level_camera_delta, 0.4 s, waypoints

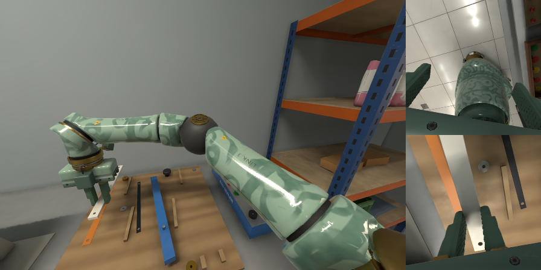R -297 314 305, -1 100 0, 97 1 26, 21. L -368 359 -223, 6 100 -5, 25 3 97, 110. Base. Head -46 20. Camera 422, 0 35 94, 100 0 0

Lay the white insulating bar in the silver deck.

R567480534500551500479 L500500500 B500500500
